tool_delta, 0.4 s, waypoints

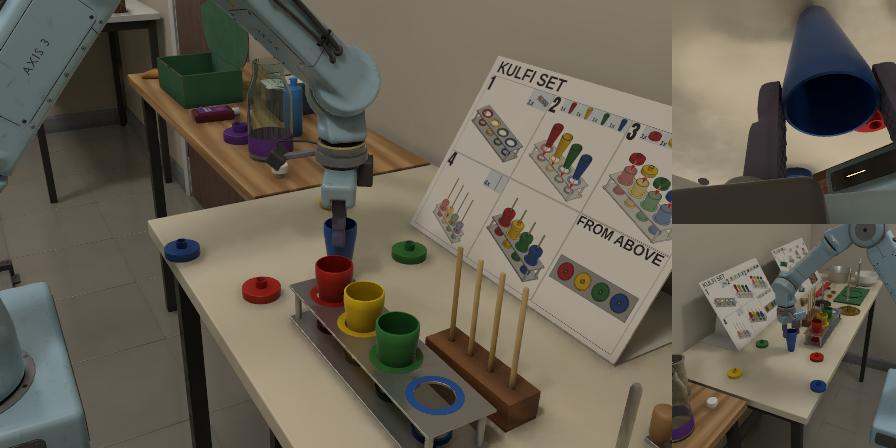R 10 415 861, 0 100 1, -6 1 -100, 45. Camera 496, 0 44 90, 100 -1 0

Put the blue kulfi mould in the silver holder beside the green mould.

R505512425500500500496
